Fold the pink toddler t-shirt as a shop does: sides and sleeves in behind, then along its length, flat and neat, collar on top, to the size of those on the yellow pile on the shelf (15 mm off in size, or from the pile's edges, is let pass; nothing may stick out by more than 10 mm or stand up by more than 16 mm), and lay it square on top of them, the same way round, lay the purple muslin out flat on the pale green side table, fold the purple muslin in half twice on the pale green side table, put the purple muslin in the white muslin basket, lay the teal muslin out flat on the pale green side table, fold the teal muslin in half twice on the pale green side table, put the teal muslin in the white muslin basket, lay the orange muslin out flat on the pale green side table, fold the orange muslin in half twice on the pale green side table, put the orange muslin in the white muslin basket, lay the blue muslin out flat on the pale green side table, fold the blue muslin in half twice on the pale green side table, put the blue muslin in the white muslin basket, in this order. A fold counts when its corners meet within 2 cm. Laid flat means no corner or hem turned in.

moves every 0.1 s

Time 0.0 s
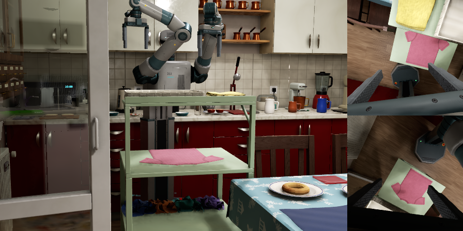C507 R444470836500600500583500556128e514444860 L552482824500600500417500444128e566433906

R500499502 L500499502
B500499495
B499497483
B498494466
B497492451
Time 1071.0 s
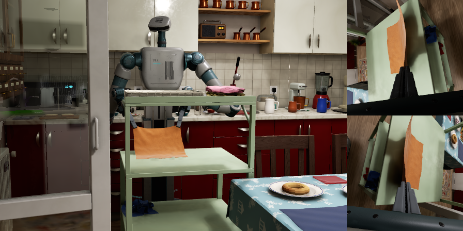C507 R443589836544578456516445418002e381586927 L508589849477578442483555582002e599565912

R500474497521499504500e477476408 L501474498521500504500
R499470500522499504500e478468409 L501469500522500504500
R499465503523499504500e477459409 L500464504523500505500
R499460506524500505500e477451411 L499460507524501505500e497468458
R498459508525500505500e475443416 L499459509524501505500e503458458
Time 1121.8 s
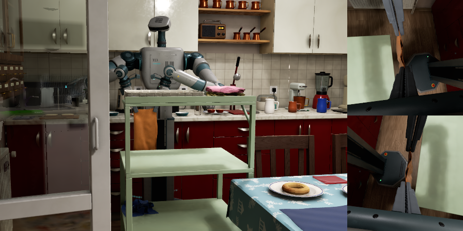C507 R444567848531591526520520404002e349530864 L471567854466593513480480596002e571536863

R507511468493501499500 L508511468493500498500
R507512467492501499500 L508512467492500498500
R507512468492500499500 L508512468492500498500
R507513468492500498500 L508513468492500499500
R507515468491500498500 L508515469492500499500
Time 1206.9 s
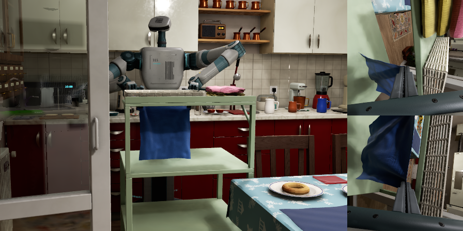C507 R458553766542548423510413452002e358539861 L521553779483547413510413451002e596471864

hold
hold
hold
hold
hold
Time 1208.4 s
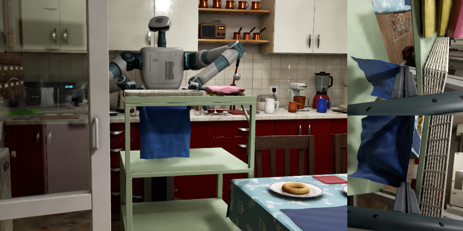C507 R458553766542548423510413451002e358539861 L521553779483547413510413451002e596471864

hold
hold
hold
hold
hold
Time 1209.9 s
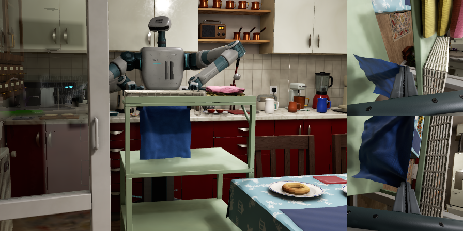C507 R458553766542548423510413451002e358539861 L521553779483547413510413451002e596471864

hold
R500505506 L500505506
R499511511501500501500 L499511510501499500500
R498517515 L498517514
R498519516502500501500 L497518516502499500500
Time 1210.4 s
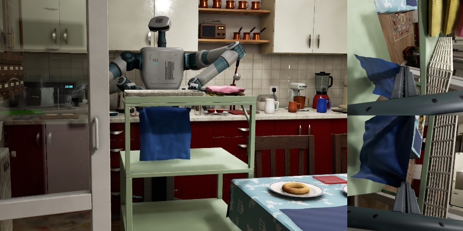C507 R457556768542549423510414451002e357540862 L521556781483547414510414451002e596472864

R498519517502499500500 L497519517
R498518518502499500500 L497518518502500501500
R497518519502499500500 L497518518
R497517519 L497518519502500501500
R497517519502500500500 L497518519
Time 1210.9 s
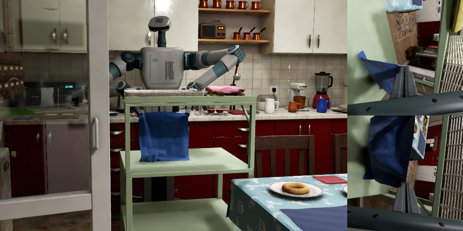C507 R456563775543551425511415449002e355543867 L519563788483549415511415449002e596478863

R497517519502500500500 L497518519502500500500
R497518519502499500500 L496518519
R497518519502499500500e493502510 L496517518502500500500
R497517518502499500500 L497518518
R497518519 L497518519502500501500
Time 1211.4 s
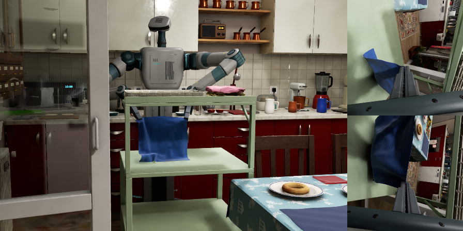C507 R455571782543553427511416446002e352545872 L518571795483552416511416446002e595484862

R496518519502500500500 L497518520
R497518520 L496519521
R497518521501499500500 L496519521
R497519521e500518523 L497519521e500524501
R496519521e504527530 L496519520501500500500e504529505
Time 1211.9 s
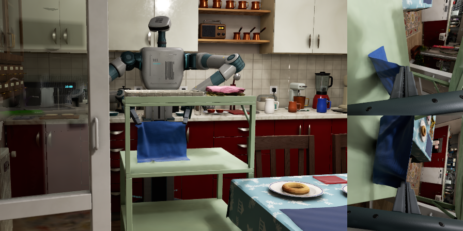C507 R453579789544554428511417445002e349547878 L516579802482552417512417445002e595492862

R496520521e508535535 L496520521e507534509
R496520521500500500500e510535537 L497519521e506533508
R496519521e511533537 L497519521
R496519521501500500500e511530537 L497519520
R496518519e511526535 L497519519
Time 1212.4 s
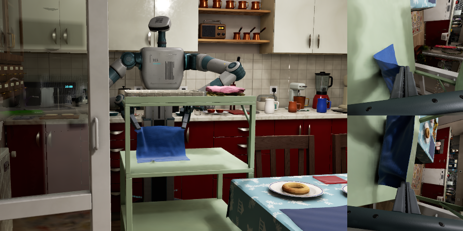C507 R452587797545555429512418444002e352560893 L515587810482553417512418444002e597504865

R497514514e508518525 L498514515
Re505510513
L500502504
hold
hold
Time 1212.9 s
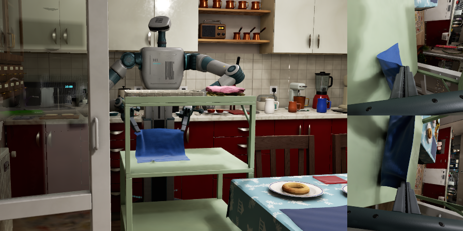C507 R451591801544555429512418444002e354565900 L514591813482553417512418444002e596508865

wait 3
R500500502 L500500502
R499505507e500503508 L499505508501500500500
R498511514500499499500e500506516 L498511514
R497516519501498499500e500508523 L497516519
R496518521e499508525 L496518521501500501500
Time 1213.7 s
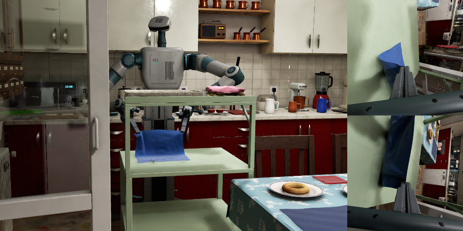C507 R450594804545555430512418443002e354566904 L513594816483554418512418444002e595510865

R496518521501498499500e499506525 L496519522
R496519522e499505525 L496519522502500501500
R496518521501499499500e501507527 L497519522
R496518521e504508528 L496518521e501526510
R496517520e505509529 L497517521e504532516
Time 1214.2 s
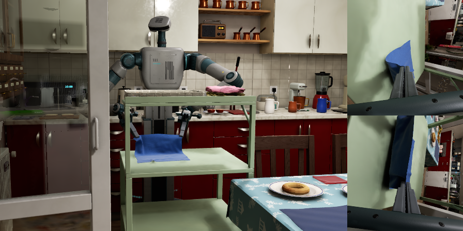C507 R448601812548555432512419442002e353569915 L511602825482556419512420442002e594519867

R496517520e506508529 L497517520e504531516
R497517520500499500500e505508528 L498517520e501527513
R496517520e505507528 L497517520
R496518520e504505527 L497517520
R496517520500500499500e504504527 L496517520
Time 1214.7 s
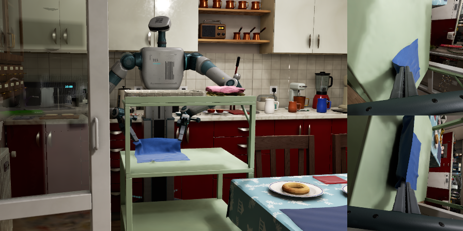C507 R447609819548556432512419442002e355571927 L510609833482556419512420442002e595530873

R496518521499500499500e506504529 L496517521499500500500
R495518521e508505532 L496518522
R495518522498500500500e509505533 L497519523498500499500
R495518522e509504532 L497518523e497527516
R496515521498500500500e508503529 L497515522e500528519
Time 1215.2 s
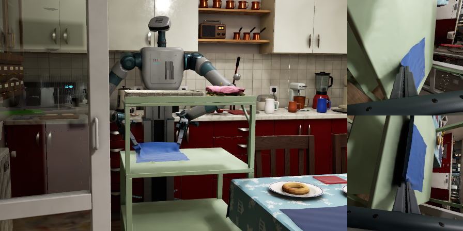C507 R445616828549554432512418443002e358573939 L508616841482555418512419443002e592539876

R496512519e507501526 L497511519498500500500e502525521
R497509518498500500500e506500524 L497509518e500521517
R497508516e505499521 L497508516498500500500
R498505512e504500515 L498505512
hold
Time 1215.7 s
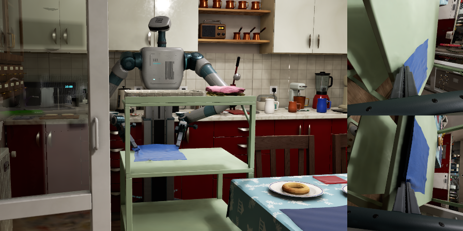C507 R444621834549553431512417445002e360573949 L507620848482553417512418445002e592547883

hold
hold
hold
R500500504499500499500 L500500503499500500500
R499501506e502500507 L500501506498500500500
R499502508e503500511 L499502508
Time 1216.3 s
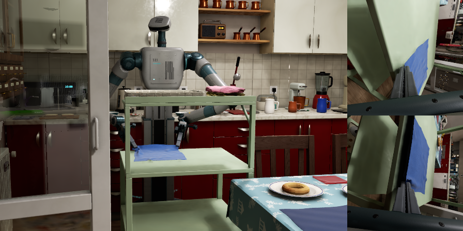C507 R443621836550552431511417446002e361573951 L507621849482553417512417445002e592549883

R499501508498499499500e504500511 L499502508498500500500
R499500506
L500501504
hold
hold
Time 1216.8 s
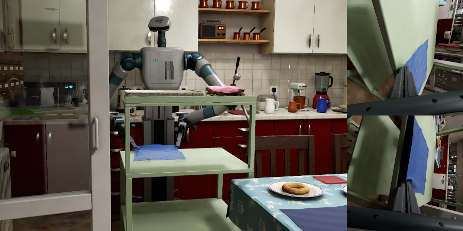C507 R443622837551551430511416447002e361573954 L506622851482551416511416446002e591550884

hold
R500497500500500500512 L501497500499500500512
R501496499e504503501 L501496499
R501496499
hold
hold
